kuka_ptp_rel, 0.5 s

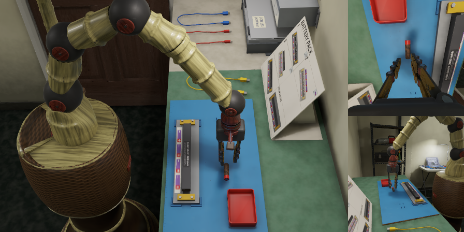R joints 3 17 36 91 1 37 -97, 579 -30 69, 0 0 -100, -100 -5 0, 32. Torso joints 267. Camera 557 -970 1320, -11 67 -74, 99 10 -6

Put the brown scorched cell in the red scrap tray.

PTP_REL {A1 2.54, A2 1.69, A3 1.16, A4 -0.36, A5 -0.02, A6 -2.44, A7 -2.12}
